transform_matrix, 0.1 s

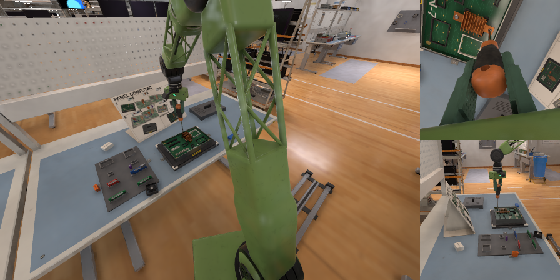R 738 237 208, 0 0 -100, 39 92 0, 31. Base. Camera 22 181 618, 74 -12 -66, -16 -99 0
matrix: -0.922 0.388 0.003 0.738 0.388 0.922 -0.003 0.237 -0.004 -0.001 -1.000 0.208; gripper: 0.031
base: 0.000 0.000 0.000

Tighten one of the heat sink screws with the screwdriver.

matrix: -0.715 0.699 0.002 0.738 0.699 0.715 -0.003 0.236 -0.004 -0.001 -1.000 0.204; gripper: 0.021
